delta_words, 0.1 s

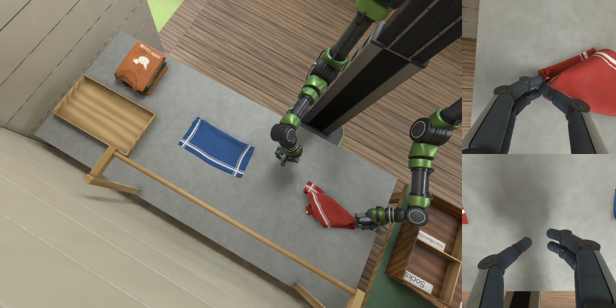R 316 1094 257, 2 100 -5, -87 4 48, 23, tips 0 -20 145, 12 20 146, -12 20 146. L 653 1117 -51, -28 91 -31, -85 -9 51, 0, tips 0 7 144, 12 -3 145, -12 -2 146. Base. Camera 1157, 5 97 24, 100 -5 0

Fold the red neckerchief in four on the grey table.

R right 28 up 2 near 26 tipaway 1 close 9t500507498i500495499m500495499 L right 0t500477487i500517491m500519489 B500500500
